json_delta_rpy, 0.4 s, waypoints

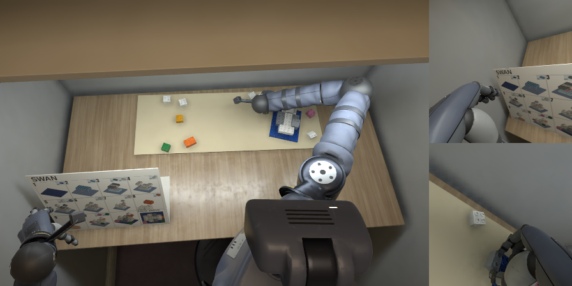R 381 -518 55, -22 -11 -97, 44 -90 0, 14, tips 15 26 124, 15 67 125, 7 44 68, -10 40 60, -21 40 55. L 503 313 340, 0 0 -100, -100 0 0, 96, tips 15 12 123, 21 -106 124, 4 -106 125, -13 -107 122, -28 -104 102. Camera 167 85 1098, 24 -29 -93, -74 -68 2

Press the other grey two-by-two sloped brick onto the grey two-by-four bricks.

{"right": {"position": {"x": -14.6, "y": 0.3, "z": 29.0}, "rotation": {"roll": 0.0, "pitch": 0.1, "yaw": -27.1}, "grip": 0.00, "thumb": {"thumb_x": 2.0, "thumb_y": 20.9, "thumb_z": -6.0}, "index": {"index_x": 3.3, "index_y": -20.8, "index_z": -6.9}, "middle": {"middle_x": 0.0, "middle_y": 0.0, "middle_z": -3.5}, "ring": {"ring_x": 0.0, "ring_y": 1.0, "ring_z": -3.4}, "little": {"little_x": -0.2, "little_y": 1.2, "little_z": -2.9}}, "left": {"position": {"x": 0.2, "y": -0.1, "z": -0.1}}}
